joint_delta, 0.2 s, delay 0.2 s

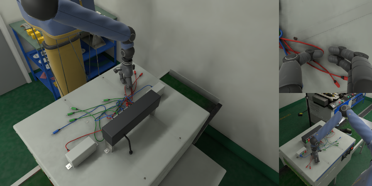R joints 108 18 -125 107 -58 7 20, 707 -31 2, 1 0 -100, -91 41 -1, 12, tips 0 -18 159, 15 17 160, -15 17 160. Torso joints 933. Base. Camera 1302 -660 887, -41 54 -74, 73 68 9

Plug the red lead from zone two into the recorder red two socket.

R504497496509505499509501t500499500i500500500m500500499 B500500500
